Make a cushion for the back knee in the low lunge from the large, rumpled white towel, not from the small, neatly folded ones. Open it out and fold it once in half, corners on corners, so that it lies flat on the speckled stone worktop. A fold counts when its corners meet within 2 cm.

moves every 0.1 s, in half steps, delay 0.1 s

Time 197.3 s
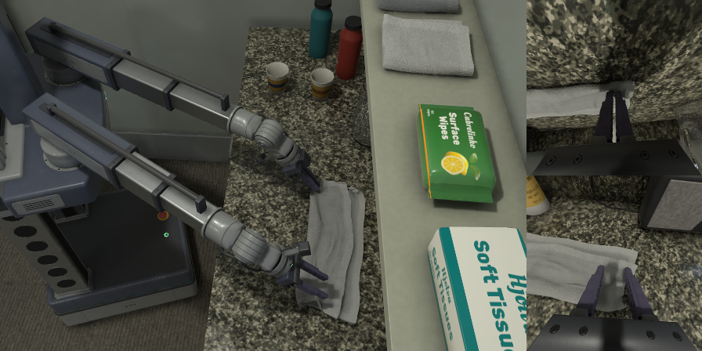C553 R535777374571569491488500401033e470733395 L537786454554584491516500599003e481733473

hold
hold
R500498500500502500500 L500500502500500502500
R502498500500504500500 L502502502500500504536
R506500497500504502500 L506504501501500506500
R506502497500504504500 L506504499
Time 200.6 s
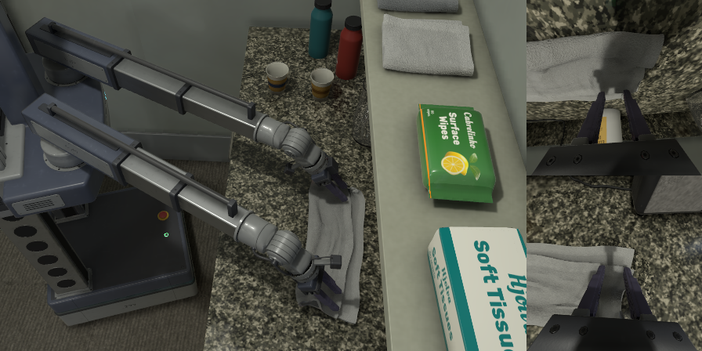C553 R541787369551585486474500403033e489733392 L555786447554584494511500599033e501733464

R498508500503500512500 L498514502502500514500
R498506502 L498508502501500510500
R498502502501500506500 L498504502501500506500
hold
L500498502
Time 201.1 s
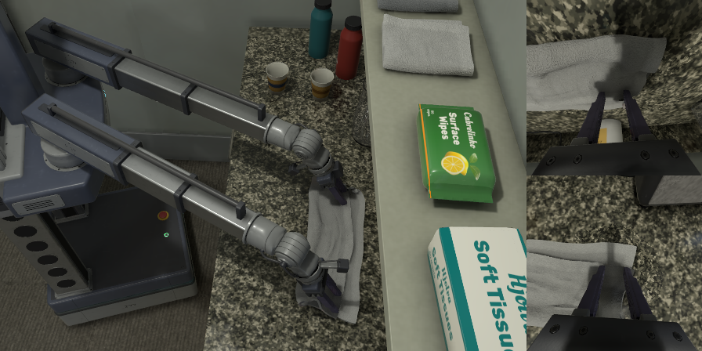C553 R541789369545588488474500403033e492733391 L555789447546589495511500599033e505733463

hold
hold
R498496500500500500496 L500496502500500500496
hold
hold
R500496502500500500496 L500496502500500500496
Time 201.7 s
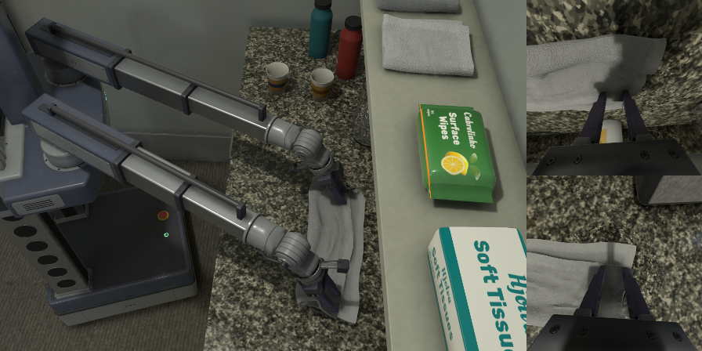C553 R541789369545588488474500403029e492733391 L555789447546589495511500599029e505733463

hold
R500496502500500500496 L500496502500500500496
hold
R500496502500500500496 L500496502500500500496
hold
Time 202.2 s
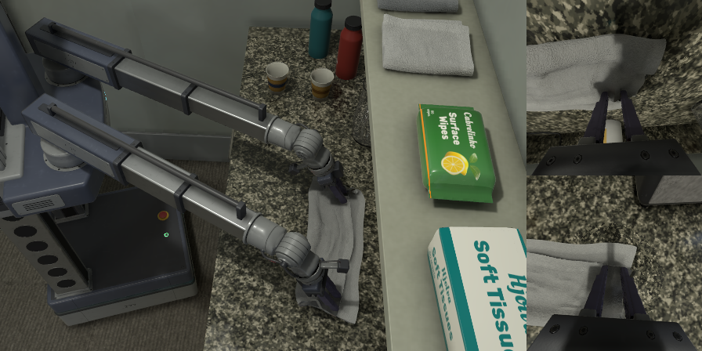C553 R541789369545588488474500403019e492733391 L555789447546589495511500599018e505733463

R500496502500500500496 L500496502498500500496
hold
R500496500500500500496 L500496502500500500496
hold
R500496500500500500497 L500496500500500500497
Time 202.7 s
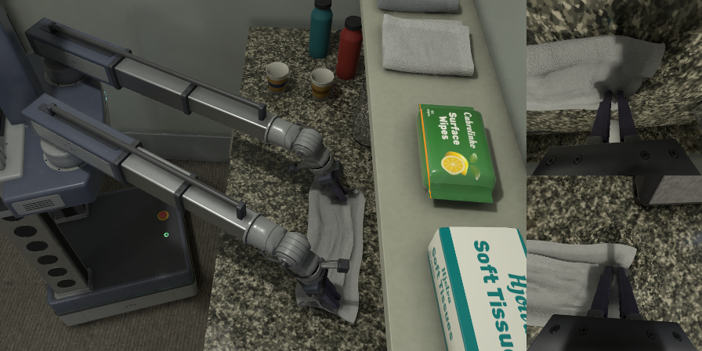C553 R541789369546588488474500403012e492733391 L555789447546589495511500599010e505733464

hold
R500496500500500500497 L500496502500500500497
hold
R498496500
R498494500498500498500 L500494502500500498500
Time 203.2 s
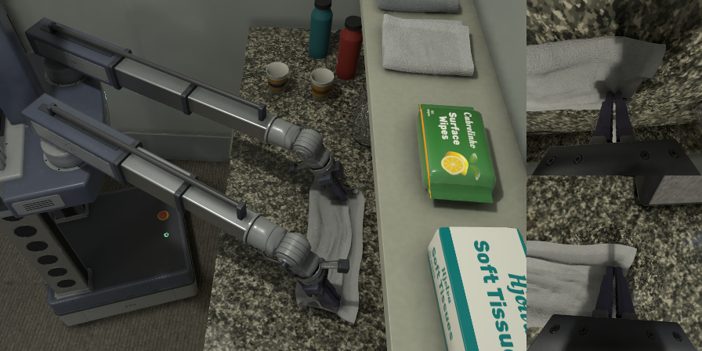C553 R541789369546588488474501403004e492733391 L555789447546588495511500599004e505733463

R498492500498500496500 L500490502499498494500
R500488500497500492500 L498482500499498488506
R500482500497500490500 L498476498498500482500
R500480500497500488500 L498470498497500478500
R500480502496500486500 L498470496497500478500
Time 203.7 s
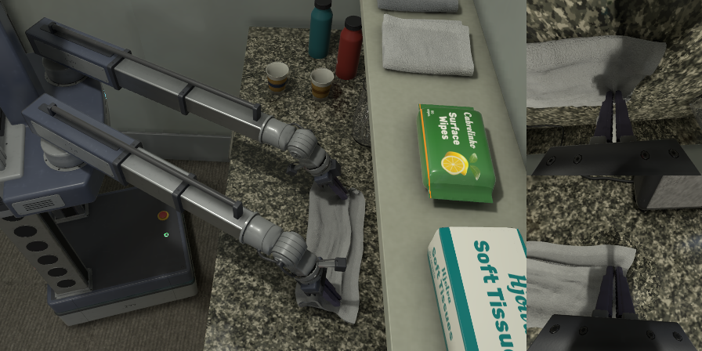C553 R542787369551585487474500403004e489733392 L556786447555583494511500599004e500733464

R502484502497500490500 L498474498498500482500
hold
L500492500500500496500
hold
hold
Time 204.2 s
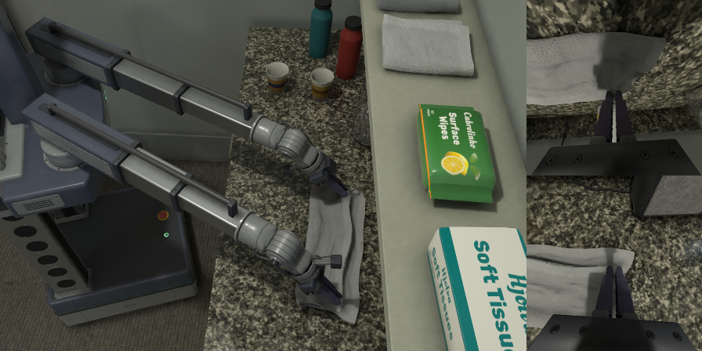C553 R542785369554583486474500403004e487733392 L555783446561579493511500599004e496733464

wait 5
R506492499500500496500 L502494498500500496500
R514490496497500494500 L505490495499500494500
R521490493 L511488491499500494500
R525492493 L515490488500500496500
R520494496500500498500
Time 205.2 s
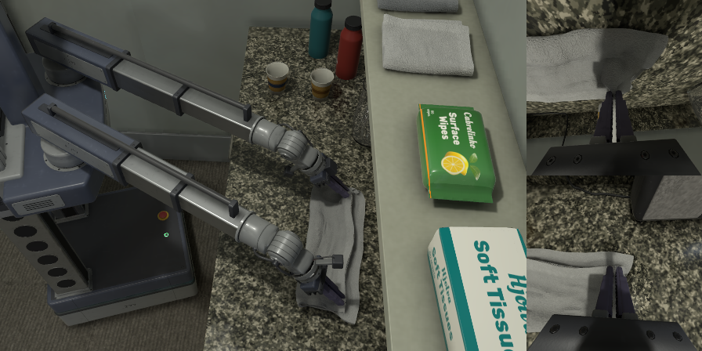C553 R545785368556581485474500403004e489733392 L557782445564577493511500599004e496733462

hold
hold
L498496502
hold
hold
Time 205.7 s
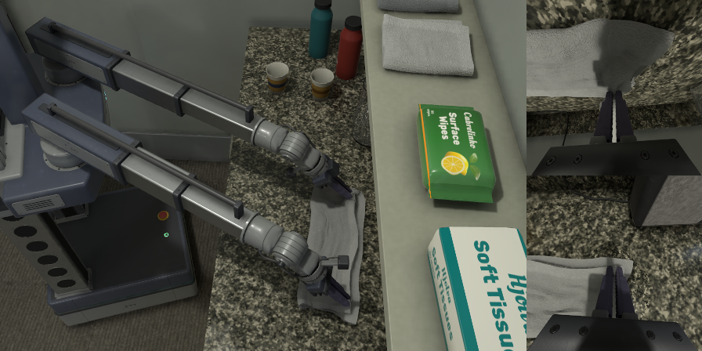C553 R547784368557581485474500403004e490733391 L558781444564577493511500599004e497733462

R508498497500500500500 L505498495
R517498494500500502500 L511498489
R521504491500500504500 L514506484501500506500
R517508494503500508500 L512512486501500510500
R510510497503500510500 L507516493502500514500
R504510500503500512500 L500516500500500516500
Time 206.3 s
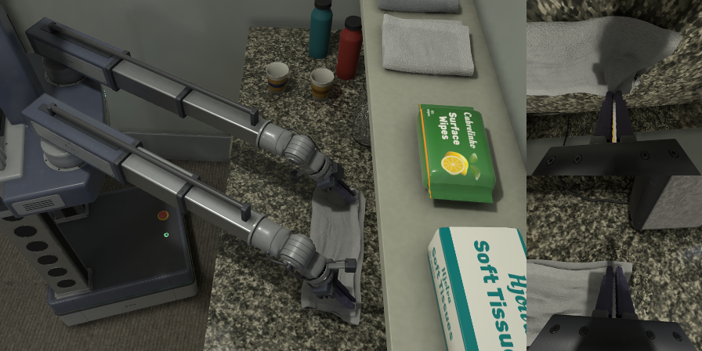C553 R550786366554583486474500403004e496733389 L561783441561579493511500599004e502733458

L496512502
R498500502500500504500 L498504502501500506500
R498496502
hold
hold
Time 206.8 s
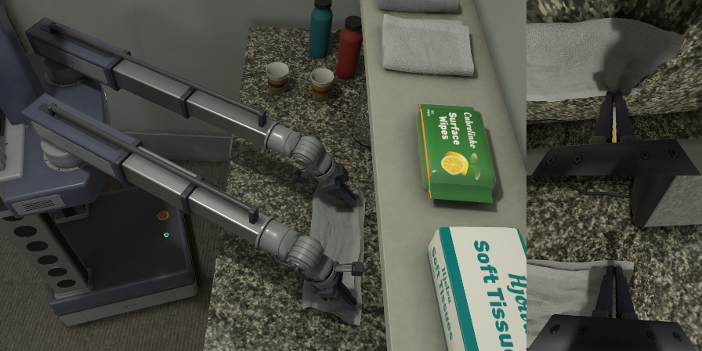C553 R551787366550586487474500403004e498733388 L561786441555583494511500599004e505733458

hold
R502492500500500498500 L498492502500500496500
R504490500500500496500 L496488502499500494500
R508492499 L497486504499498492500
R508494501500500500510 L497488506499498494510
R506498501500500504505 L499492506500500498505
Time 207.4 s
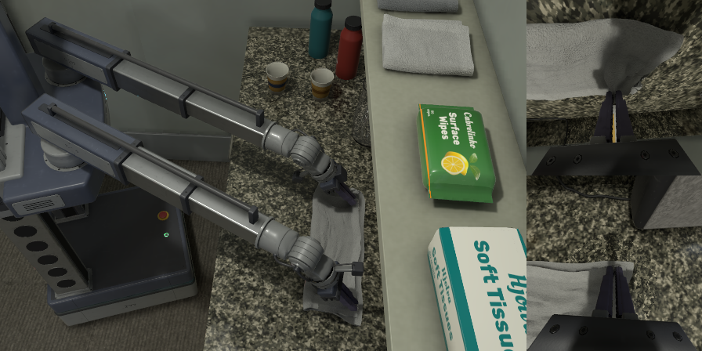C553 R552787365551585487474500403004e499733388 L560784441559581494510500599004e502733459

R502502502501500506512 L499498506498500502512
hold
R498500502500500502516 L499500504500500502510
hold
R498494502500500498518 L498496500500500498500
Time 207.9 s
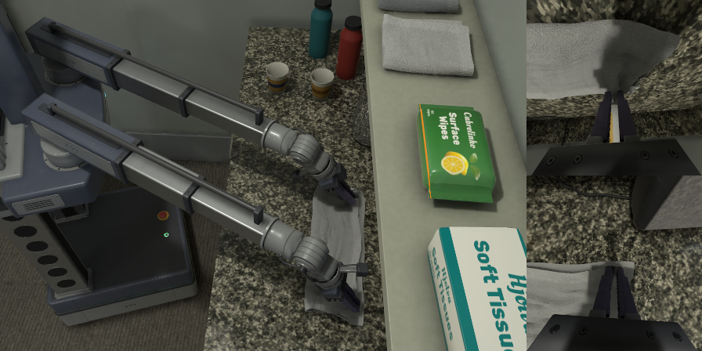C553 R553788366549586487474500403013e501733388 L560784442558581494511500599019e503733459

R498488500497500494500 L498492500500500496500
R496482500497500488500 L496486500499500492500
R494472503494500481500 L494478503498500486500
R490460503493500473500 L492470503498500480500
R484452504492500469500 L486464504497500478500
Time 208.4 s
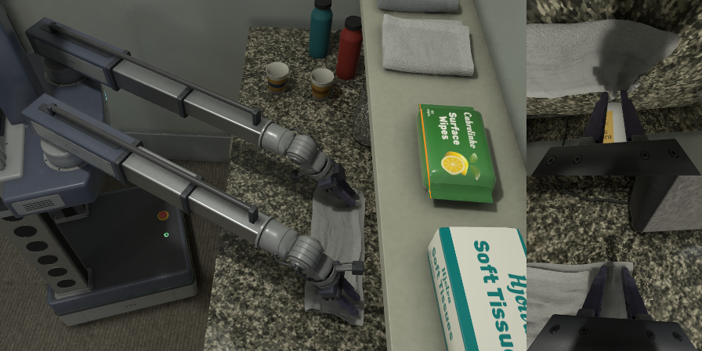C553 R552785366556581485474500403026e494733390 L560782442563578493511500599022e498733460

R480452502492500471500 L484462504497500478500
R484466504496500480500 L486472504498500484500
R492482503497500490500
hold
hold
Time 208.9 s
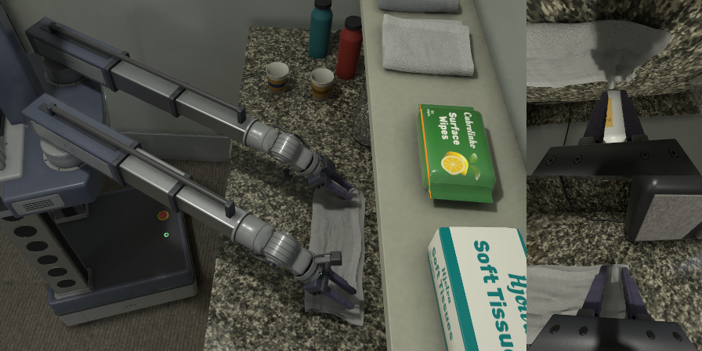C553 R549778366569570481474500403026e485733392 L557777442572569492511500599022e492733461

R500496502
hold
R496494502 L496496502
R480488504499500494500 L482490504500500496500
R459480507497500490500 L465486506499500492500
R439476510497500488500 L447482509499500492500
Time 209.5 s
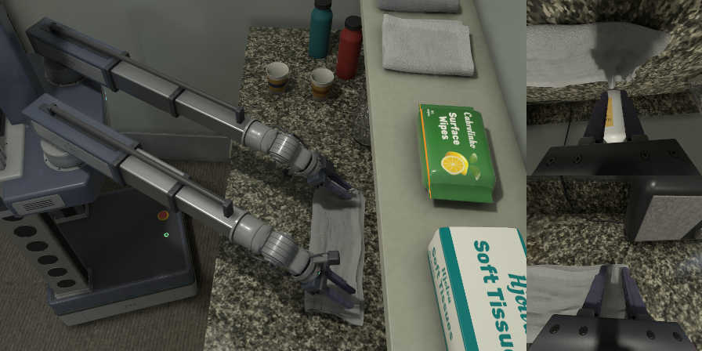C553 R546777366570568481474500403026e481733393 L555776442573568492511500599022e488733462

R433476510497500488500 L443484509499500492500
R453484508 L459490507
hold
hold
L502498502
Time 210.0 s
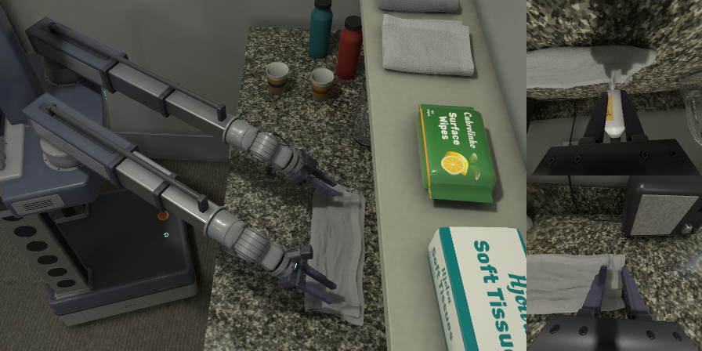C553 R537774368574564480474500403026e471733396 L547774444575565492511500599022e479733463

hold
R506498501500500500496 L506498501500500500496
R518500500500500502500 L518500498500500502500
R532502500500500504500 L534504494500500504500
R540504499500500504500 L545506490500500504500
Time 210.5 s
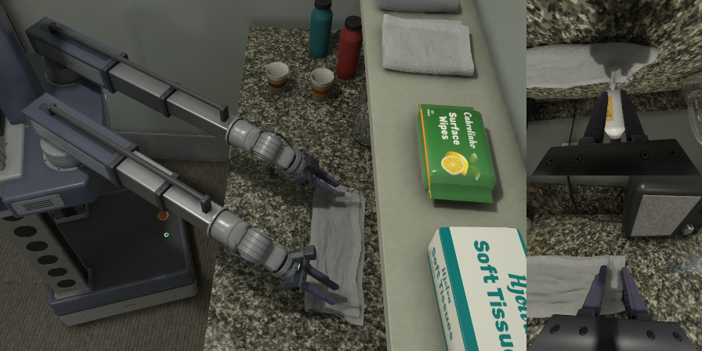C553 R540774367573565480474500403023e474733395 L550775443575566492511500599022e483733462

R542506499501500506496 L549508490499500506500
R540510499503500508500 L547510492499500508496
R534512500503500510496 L540514495501500510500
R526516501503500512500 L532516494501500512496
R518518502504500514496 L522518495502500514500
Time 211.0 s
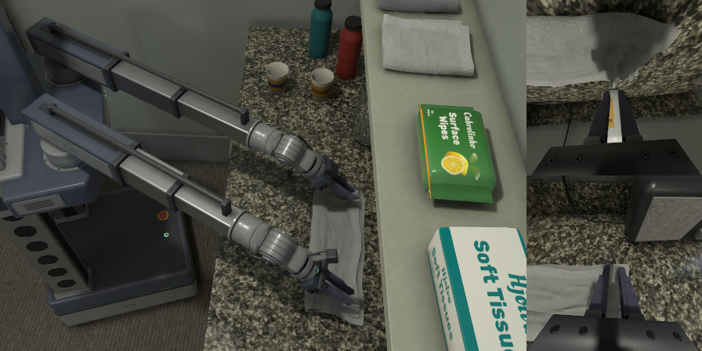C553 R549778367569570482474500403015e485733393 L561778441570571492511500599010e496733459

R510520501504500516500 L512518499502500514497
R506522501504500518497 L504520501502500516500
R502522502504500520500 L500520502502500518497
R500522500504500520497 L500520502500500518500
R498520500504500518500 L500520502500500518500
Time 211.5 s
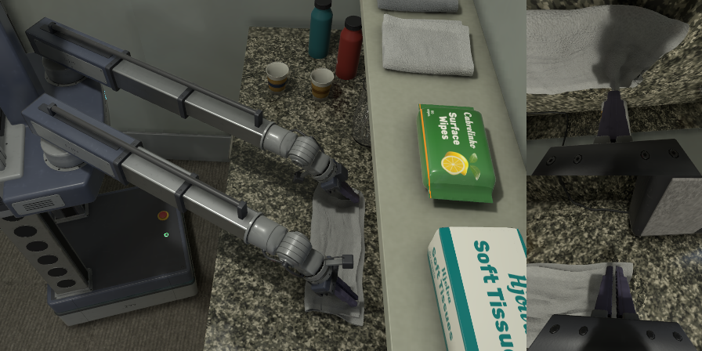C553 R551784367558580484474500403000e494733391 L562784440560580493511500599000e504733458

R498518498504500516500 L498518502502500516500
R498514498504500516500 L498514500502500514500
R498510496503500512500 L498510500501500512500
hold
hold
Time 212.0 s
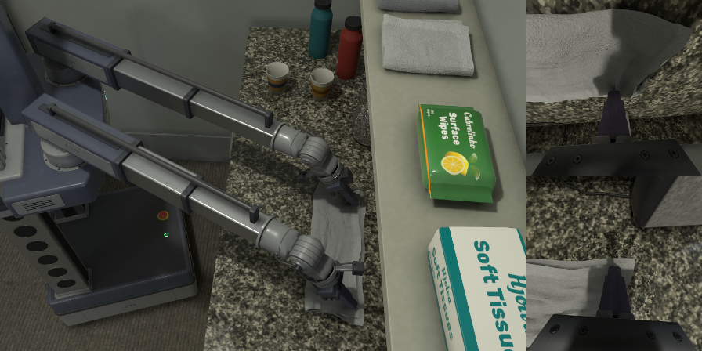C553 R551788366549586487474500403000e499733388 L563787440551586495511500599000e509733457

hold
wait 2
R499488504497500494500 L499498504
R499480506496500486500 L499498508
R499472506496500480500 L497498512500500502500
R500466502495500478514 L498498514
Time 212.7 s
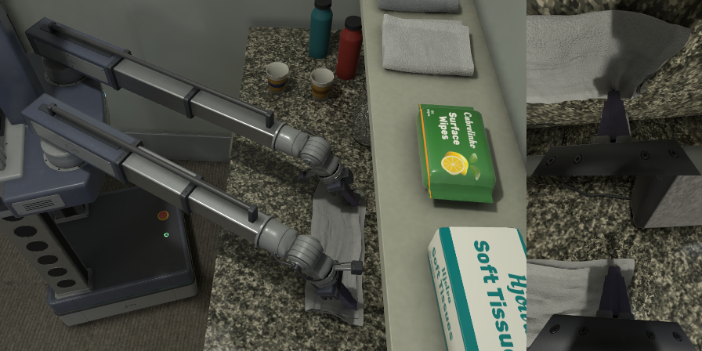C553 R551786366553583486474500403000e495733390 L562787441551586495511500599000e509733458

R500468500494500481500 L498498514
R498474498496500484500 L500498514
R498484500 L499498510
R498490500500500496500
hold
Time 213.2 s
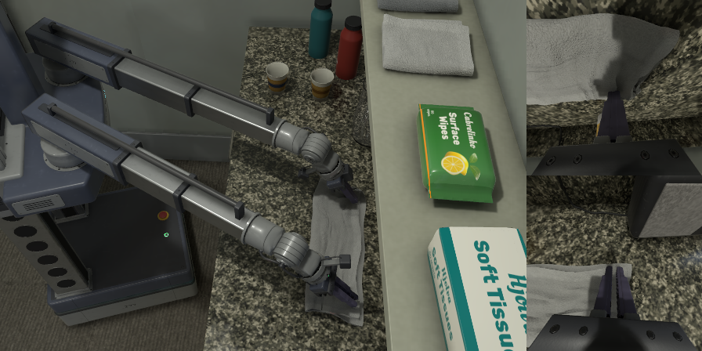C553 R551781366563576483474500403014e490733391 L562788443550587495511500599000e509733460

hold
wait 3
R500506500501500508500 L498490502499500494500
R500518498504500516500 L498480500498500486500
R500526498505500522500 L494470501497500478500
R498524500505500522500 L490464501497500474500
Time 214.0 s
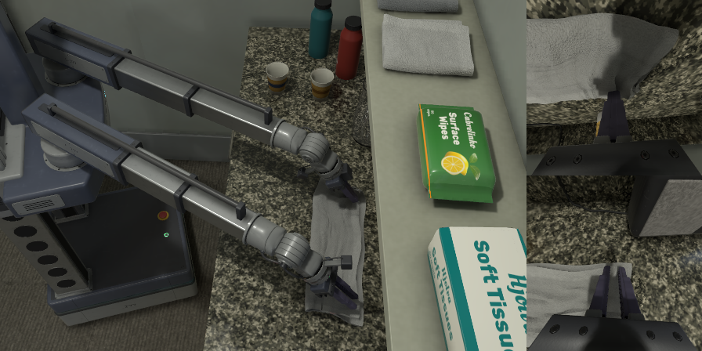C553 R551783366559579484474500403014e494733390 L562786443554584494511500599000e505733460

R498520502504500520500 L484462502497500474500
R498516502504500518500 L478462503497500476500
R498510500504500514500 L470468504498500480500
R498506500503500510500 L466476506498500486500
L475484507499500492500
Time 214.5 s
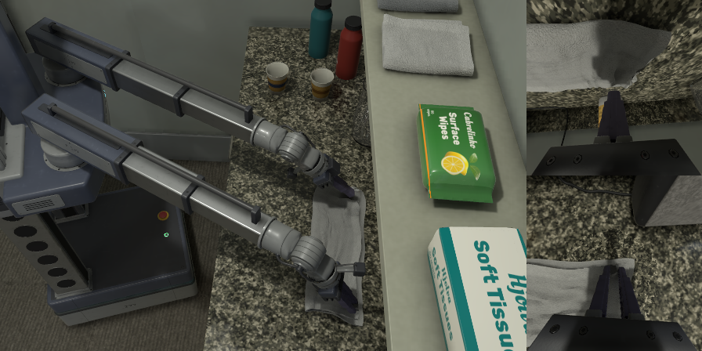C553 R551788366547587487474500403014e500733388 L558779444569572493511500599000e492733463

R498498502
hold
L500498500
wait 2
R500496502500498500506
R500496500500498500512
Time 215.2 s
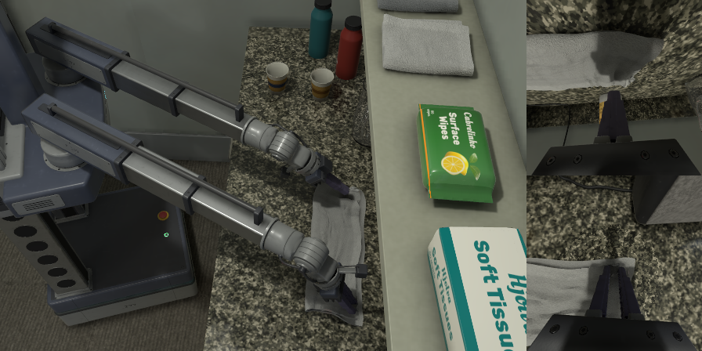C553 R551789366546588488474500403014e501733387 L555778444570571492511500599000e490733463

R500496498500494500500
R500496496500490500516
R501496494500486500500
R501496492500484500500
R501496492500486500500
